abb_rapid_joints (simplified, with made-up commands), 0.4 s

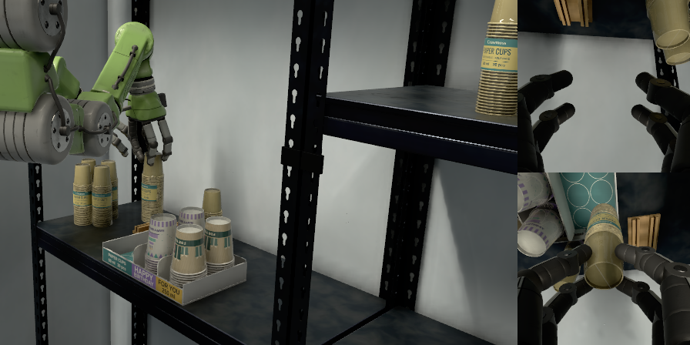R joints -32 10 59 54 110 150 66, 534 44 907, 18 -3 -98, 17 98 0, 20, tips 18 -18 147, 18 18 147, -18 19 147, -18 -18 147. L joints 2 -25 49 103 152 97 58, 559 203 905, 72 -1 -70, 2 100 0, 59, tips 18 38 147, 18 -37 147, -18 -38 147, -18 38 147. Torso joints 631. Base. Camera -327 -954 1215, 76 60 -25, 63 -77 5
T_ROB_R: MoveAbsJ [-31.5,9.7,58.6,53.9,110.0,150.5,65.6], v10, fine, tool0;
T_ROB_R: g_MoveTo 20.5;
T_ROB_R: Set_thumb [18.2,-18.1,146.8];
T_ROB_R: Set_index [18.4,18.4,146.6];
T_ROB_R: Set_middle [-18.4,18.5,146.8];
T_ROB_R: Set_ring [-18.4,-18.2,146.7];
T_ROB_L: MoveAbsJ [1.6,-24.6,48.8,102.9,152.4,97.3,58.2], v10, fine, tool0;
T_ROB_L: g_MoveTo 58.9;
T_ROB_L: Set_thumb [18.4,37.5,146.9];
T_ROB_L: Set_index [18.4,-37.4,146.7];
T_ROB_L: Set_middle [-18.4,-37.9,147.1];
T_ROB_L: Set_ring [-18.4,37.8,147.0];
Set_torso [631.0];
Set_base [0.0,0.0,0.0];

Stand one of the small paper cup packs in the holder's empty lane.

T_ROB_R: MoveAbsJ [-30.8,12.9,48.6,57.1,116.2,142.6,71.0], v100, fine, tool0;
T_ROB_R: g_MoveTo 5.2;
T_ROB_R: Set_thumb [17.8,-13.7,145.5];
T_ROB_R: Set_index [19.4,12.5,144.6];
T_ROB_R: Set_middle [-17.4,13.2,145.5];
T_ROB_R: Set_ring [-17.4,-13.1,145.4];
T_ROB_L: g_MoveTo 59.5;
T_ROB_L: Set_thumb [18.4,37.7,147.0];
T_ROB_L: Set_index [18.4,-37.8,146.7];
T_ROB_L: Set_middle [-18.4,-38.2,147.1];
T_ROB_L: Set_ring [-18.4,38.1,147.0];
Set_base [0.1,0.1,0.0];
